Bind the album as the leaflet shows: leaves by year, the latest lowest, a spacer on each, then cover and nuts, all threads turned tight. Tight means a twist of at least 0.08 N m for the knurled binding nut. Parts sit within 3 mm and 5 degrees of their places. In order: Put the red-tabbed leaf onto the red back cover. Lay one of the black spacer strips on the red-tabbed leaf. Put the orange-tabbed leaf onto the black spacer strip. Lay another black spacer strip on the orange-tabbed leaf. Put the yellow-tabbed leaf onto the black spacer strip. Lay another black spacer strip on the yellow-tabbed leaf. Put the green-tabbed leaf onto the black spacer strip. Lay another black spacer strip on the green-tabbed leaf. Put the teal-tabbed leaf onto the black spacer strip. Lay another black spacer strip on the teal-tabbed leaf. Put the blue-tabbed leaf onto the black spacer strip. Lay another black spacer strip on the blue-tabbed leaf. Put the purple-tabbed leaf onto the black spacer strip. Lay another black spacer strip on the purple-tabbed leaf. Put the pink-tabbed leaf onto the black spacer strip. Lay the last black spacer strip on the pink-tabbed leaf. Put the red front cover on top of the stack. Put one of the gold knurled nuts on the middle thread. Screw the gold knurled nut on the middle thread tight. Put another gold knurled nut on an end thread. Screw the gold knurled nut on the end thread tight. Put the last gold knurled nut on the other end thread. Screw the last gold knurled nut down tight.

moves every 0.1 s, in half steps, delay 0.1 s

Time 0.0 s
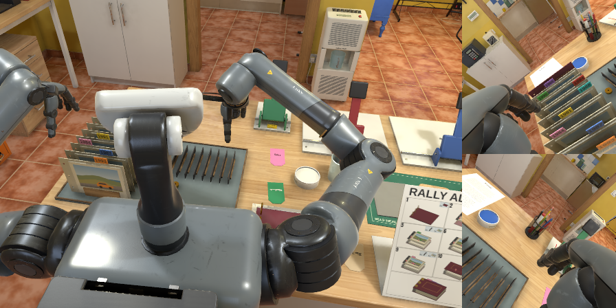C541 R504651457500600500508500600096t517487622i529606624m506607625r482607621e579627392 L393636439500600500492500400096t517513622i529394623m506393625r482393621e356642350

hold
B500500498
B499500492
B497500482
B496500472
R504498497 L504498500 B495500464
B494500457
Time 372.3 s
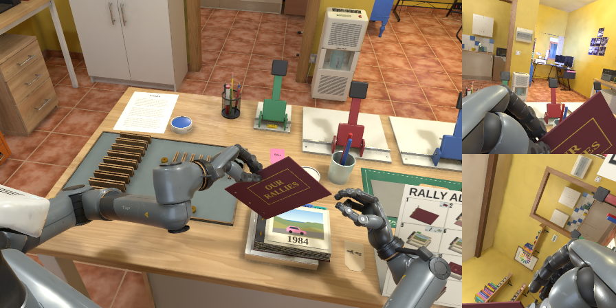C541 R571654390406471520525484595013t517532623i525561625m506561625r487540567e548677292 L519643400578562507489524404000t517460622i524447624m506448624r486457556e409672395

R453486508491498504500
R459488506494498504500
R470492505
R486496502
R496498500
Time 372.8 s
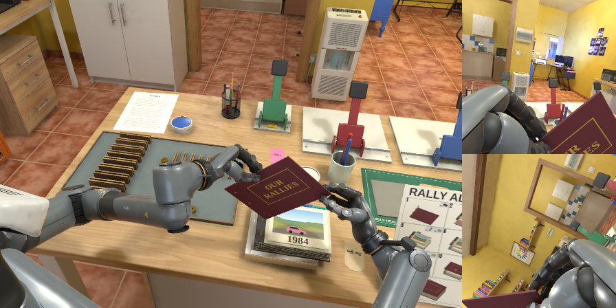C541 R561651392407470520524491597013t517532623i525561625m506561625r487540567e547679286 L519643400578562507489524404000t517460622i524447624m506448624r486457556e409672395

hold
Rt500503500i500497500m500497500 Li499518491m500513493
Rt500505500i500495500m500495500
Rt500505500i500495500m500495500
Rt500504500i499495500m500494500
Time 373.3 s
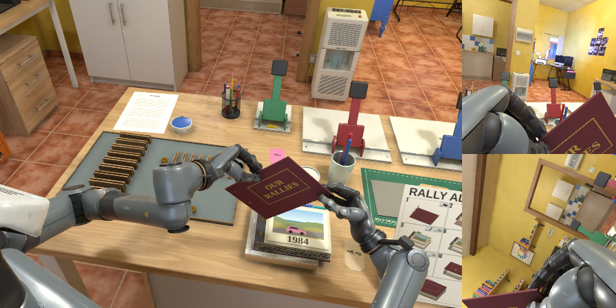C541 R561651392407470520524491597008t517534623i525559625m506559625r487540567e547680286 L519643400578562507489524404000t517460622i524447624m506448624r486457556e409672395

Rt500504500i499495500m500494500
Rt500504500i500495500
Rt501506498i500497499m500497498
Rt503519492i499492496m500492495r500500497
Rt504530485i499486493m500487491
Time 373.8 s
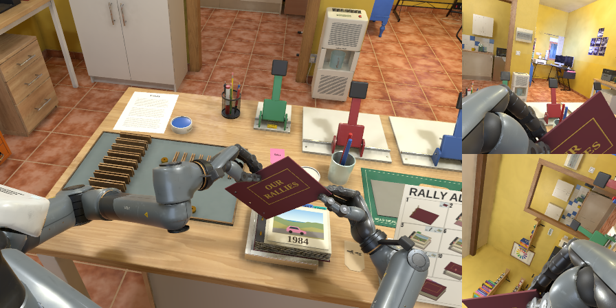C541 R561651392407470520524491597000t517537624i524553625m506553625r487540567e547680286 L519643400578562507489524404000t517460622i524447624m506448624r486457556e409672395

Rt504531484i499485492m500485491r500500497
Ri499483492m500484491r500500497 Lt504478491i499514494m500509495
Rt505530485r500500497 Lt501492497i500505498m500503498
Rr500500497 Lt500501500i500499500m500499500
Rr500500497 Lt500501500i500499500m500499500
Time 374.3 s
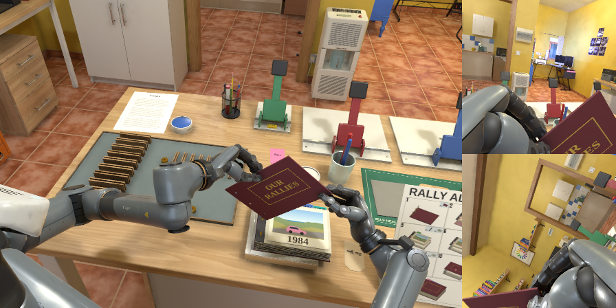C541 R561651392407470520524490597000t516540623i524553624m506553624r487540562e547680286 L519643400578562507489524404000t517461623i524446625m506447624r486457556e409672395

Lt500501500i500499500m500498500
Rr500501497 Lt500502500i500498500m500498500
Lt500505500i501494500m500494500r500501502
Lt500506500m500494500r500501505
Rr500501499 Lt500504500r500501505
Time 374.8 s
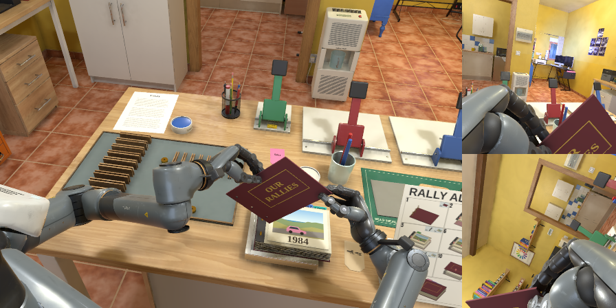C541 R561651392407470520524491597000t516540623i524554624m506553624r487541558e547680286 L519643400578562507489524404004t517464623i524443625m506444624r486457556e409672395

Lr500501505
L498498499r500501505
L487490498502502501500t500499501r500501504
L477482502503506504500r500501503
L473480504506514510500
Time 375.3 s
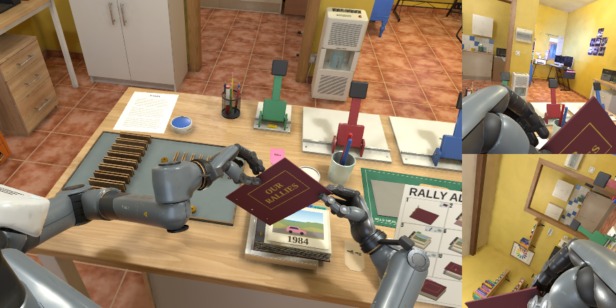C541 R561651392407470520524491597000t516540623i524554625m506553624r486542557e547680286 L518642400578562506489525404014t517469623i525438625m506439624r487459565e409672396

R500500500497500501500 L478482509511522514500
R505504496495502502500 L488488510513526518500
R512508490489504503500 L496496512514528521500
R519510481481508506500 L503502511514530521500
R520512474474512507500 L508504511515530519500e481468515
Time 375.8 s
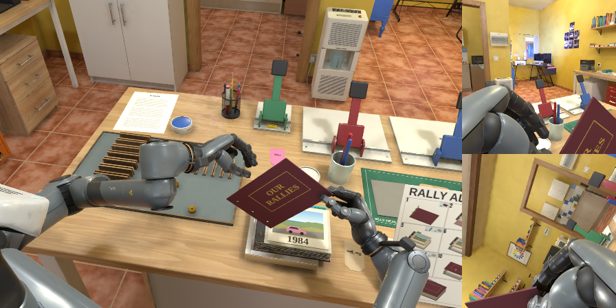C541 R562652391407470523525495597000t516540623i524554625m506553624r486542557e548679284 L513639402570572498466531411013t517468624i525438625m506439624r487460566e402666400

R520510470469512509500 L510504512515528519500
R518508469468512510500 L508506511513528518500
R517510471468514510500 L508508511514530516500
R516510472466514509500e513454430 L507508513516530517500
R515510472466514509500e513444435 L507506513517530515500
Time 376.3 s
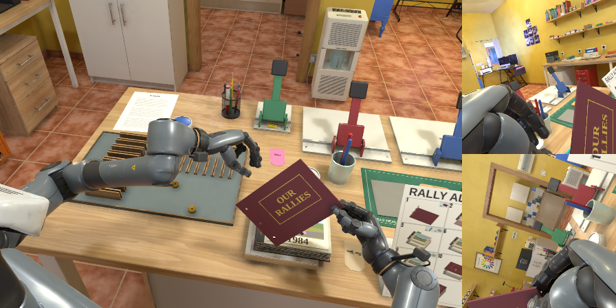C541 R568655384414472542536524590000t516540623i524554625m506553624r486542557e550673266 L515641404555583491438533429013t517468624i525438625m506439624r487460566e399659403

R512510472468514510500e510440440 L505506512517530515500
R510512476469514509500e507438447 L505506512517530515500
R509514478467514508500e502448456 L506508510517530515500
R509514478467516508500e499450459 L505508512518530514500
R506514479469516509500 L503506511519530512500
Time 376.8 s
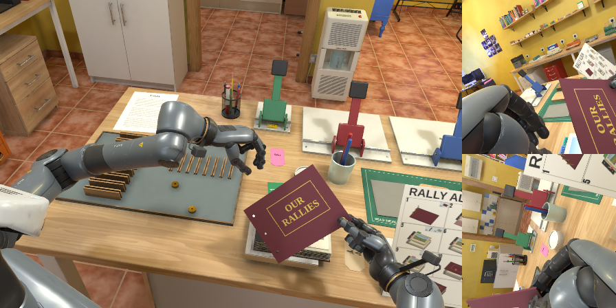C541 R572659377423481561544553572000t516540623i524554625m506553624r486542557e553658251 L517643407539592492416532456013t517468624i525438625m506439624r487460566e399651405

R505516482469516509500 L503506511519530512500
R504516484469516509500 L503508513519530512500
R503518486468516510500 L504510513519530512500
R501518489468518510500 L505512512519530512500
R501518494469520511500 L507516513519530512500
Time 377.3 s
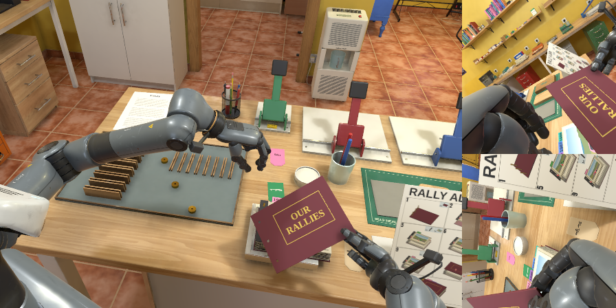C541 R574664373435495576548575546000t516540623i524554625m506553624r486542557e553638244 L517645411528596499405527487013t517468624i525438625m506439624r487460566e401645406

R500520500472520515500 L508520515519530512500
R498522508475520519500 L511522517520530513500
R498520517479522519500 L513526518520530513500
R498520526485526521500 L514528516520530513500
R493522535490526524500 L513530518520530513500
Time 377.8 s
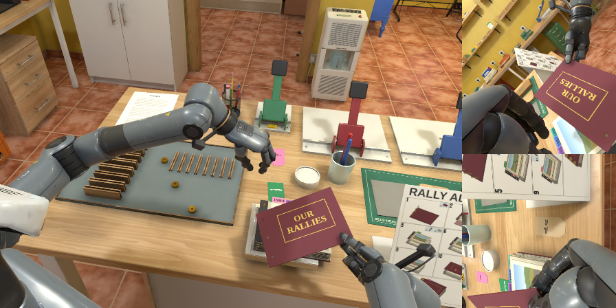C541 R574670374450507586542589517000t516540623i524553624m506553624r486542557e552622248 L520651415518598510403516519013t517468624i525438625m506439624r487460566e408641406

R491526540492526525500 L517530520521530511500
R490532542494526524500 L516534522521528511500
R492534534496522521500 L517536520520528510500
R494534521497514514500 L517536520517526511500
R497526510 L512526515514520507500
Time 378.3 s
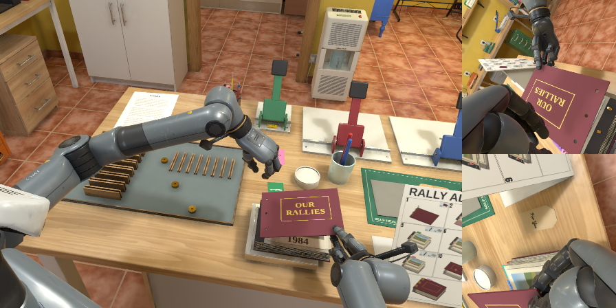C541 R573677385469505595524597502000t516540623i524553624m506553624r486542557e557633253 L524661421513596525411500546013t517468624i525438625m506439624r487460566e417639403

R499516502 L507516508511512505500
R500506500502502501500 L503508504
hold
hold
hold
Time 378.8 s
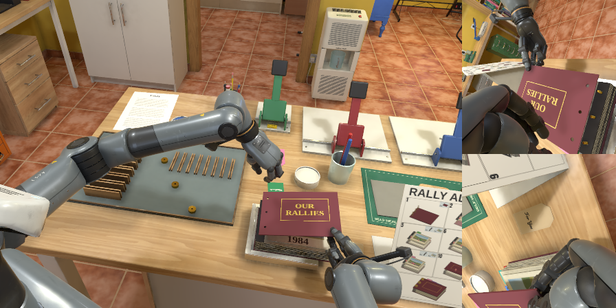C541 R573682386472504596521598502000t516540623i524553624m506553624r486542557e557636254 L526665424512594531417492555013t517468624i525438625m506439624r487460566e421639402

R497504501
R493508501
R491512500
R491516500500502500500
R493516501
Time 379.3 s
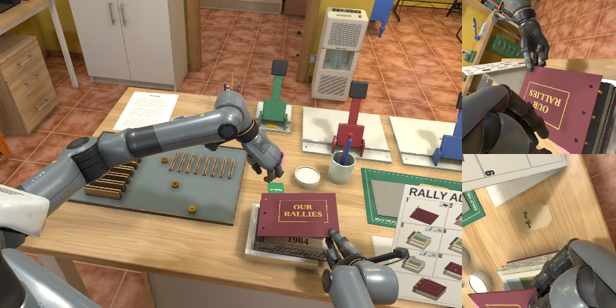C541 R572683386472504596521598501000t516540623i524553624m506553624r486542557e557637254 L526665424512594531417492555013t517468624i525438625m506439624r487460566e421639402

R495512502
R497512501
R500512500
R500514500
R500514500
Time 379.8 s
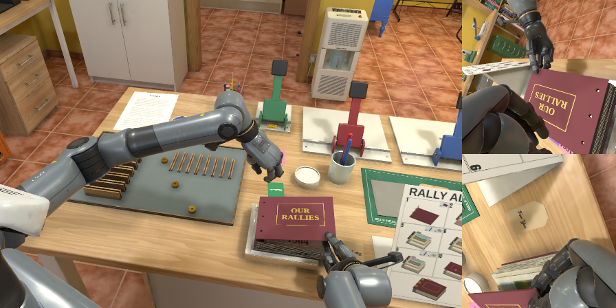C541 R571687387473505596521598501000t516540623i524553624m506553624r486542557e557639255 L526665424512594531417492555013t517468624i525438625m506439624r487460566e421639402

R500514500
R500512500
R500508500
hold
hold
